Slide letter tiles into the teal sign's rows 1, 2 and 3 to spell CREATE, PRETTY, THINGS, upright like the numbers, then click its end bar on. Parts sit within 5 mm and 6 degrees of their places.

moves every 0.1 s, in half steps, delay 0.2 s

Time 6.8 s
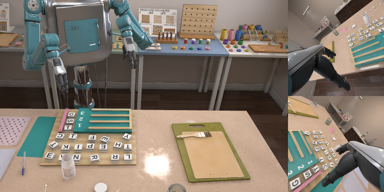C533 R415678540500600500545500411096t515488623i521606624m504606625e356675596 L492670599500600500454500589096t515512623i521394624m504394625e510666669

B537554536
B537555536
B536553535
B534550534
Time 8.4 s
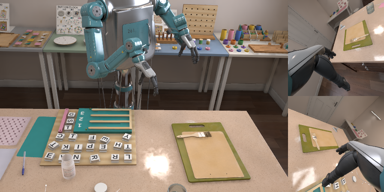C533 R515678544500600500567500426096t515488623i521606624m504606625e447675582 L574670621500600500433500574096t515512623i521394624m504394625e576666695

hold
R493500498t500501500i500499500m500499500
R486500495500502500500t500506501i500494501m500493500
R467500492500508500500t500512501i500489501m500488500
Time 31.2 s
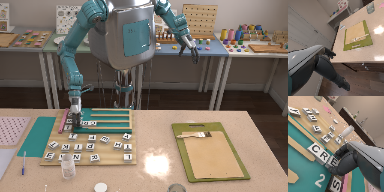C533 R426731538500600500506500400033t515523624i521570625m504571626e396669627 L575671621500600500433500574096t515512623i521394624m504394625e576666695

R538502502t500508498
R542502503t500509498
R532502502t501511498i500494499m501495499
R517500502t501512498i500493499
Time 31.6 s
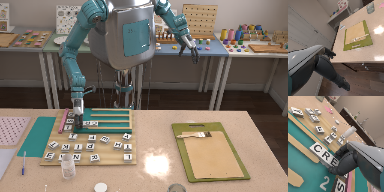C533 R430733538500600500507500400033t515523624i521570625m504571625e399671627 L574670621500600500433500574096t515512623i521394624m504394625e576666695

Rt501513497
Ri499493498
R500502500t500511498
Rt500509498i499494498
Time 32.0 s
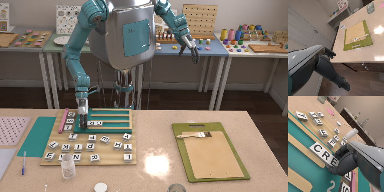C533 R434732538500600500507500400032t515524624i521570626m504572625e402672627 L575671621500600500433500574096t515512623i521394624m504394625e576666695

Rt500507499i500496499m500496499
R502502499t500503500i500499500m500499500
R504502501t501500500i500501500m500501500
R506502500t500499500i500501500m500502500
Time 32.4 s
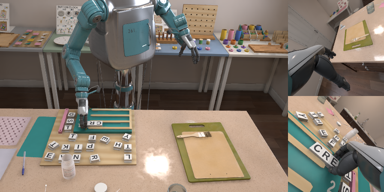C533 R434733538500600500507500400032t515523624i521570625m504572625e402672627 L575671621500600500433500574096t515512623i521394624m504394625e576666695

R506500500t500499500i500502500m500503500
R504492499t500498500i500502500m500503500
R501482498t500495500i500505500m500504500
R498470492
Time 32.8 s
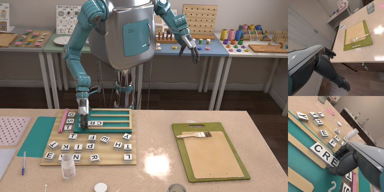C533 R435733538500600500507500400036t515522624i521572625m504573625e403673627 L575671621500600500433500574096t515512623i521394624m504394625e576666695

R495464483
R486472456
R478488427
R472498402500502500500
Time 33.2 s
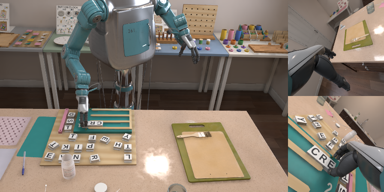C533 R435727536500600500507500400045t515517624i521576625m504577625e401672626 L575671621500600500432500574096t515512623i521394624m504394625e576666695

R469498390
R465498385
R465498385
R465500385
